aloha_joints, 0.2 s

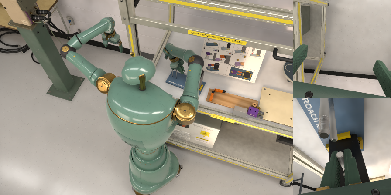R joints 105 -7 -125 67 -109 110 -58, 483 -59 106, -1 -50 -87, 100 -2 0, 8. L joints 154 76 -132 115 153 -125 80, 351 397 289, 0 0 -100, 0 100 0, 110. Torso joints 427. Base. Camera -585 -421 1539, 45 29 -84, 45 -89 -7
[2.686, 1.328, -2.299, 2.013, 2.669, -2.187, 1.398, 1.00, 1.838, -0.129, -2.189, 1.167, -1.910, 1.913, -1.005, 0.08, 0.427, 0.000, 0.000, 0.000]

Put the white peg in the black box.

[2.686, 1.328, -2.299, 2.013, 2.669, -2.187, 1.398, 1.00, 1.839, -0.121, -2.189, 1.178, -1.911, 1.910, -1.001, 0.00, 0.427, 0.000, 0.000, 0.000]
